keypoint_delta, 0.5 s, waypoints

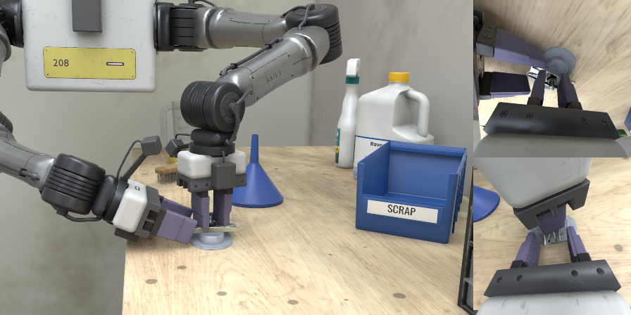R -76 251 747, 90 39 18, 20 0 -98, 48. L -34 242 757, 0 100 0, 87 0 49, 24. Camera 277, 0 19 98, 100 -2 0

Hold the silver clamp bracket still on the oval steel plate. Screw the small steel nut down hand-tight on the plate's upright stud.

R476492495 L499473500500500499500500500
